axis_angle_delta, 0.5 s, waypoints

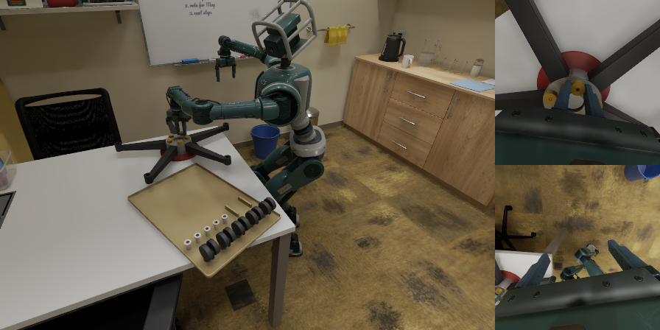R 367 -401 232, 1 0 -100, -70 -72 -1, 110. L 535 67 86, 0 0 -100, -99 15 0, 25. Base. Camera 84 1297 733, 8 -83 -56, -100 -9 -1

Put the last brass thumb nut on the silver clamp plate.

right position: 0.1 0.0 0.0
left position: 0.1 -0.1 -0.4; rotation: 0.00 0.00 -1.00 69.9; gripper: 2.0
base: 0.0 0.0 0.0
